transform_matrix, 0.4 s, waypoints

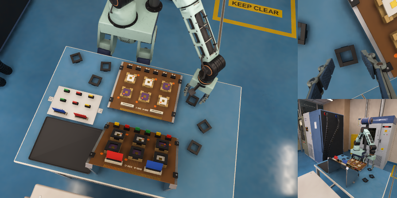R 338 430 904, 0 -1 -100, -28 -96 0, 67. Base. Camera 853 250 1918, -40 -2 -91, -22 97 7
matrix: 0.959 -0.283 0.002 0.338 -0.283 -0.959 -0.005 0.430 0.003 0.004 -1.000 0.904; gripper: 0.067
base: 0.000 0.000 0.000

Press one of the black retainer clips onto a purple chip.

matrix: 0.958 -0.286 0.005 0.339 -0.286 -0.958 0.007 0.432 0.003 -0.008 -1.000 0.899
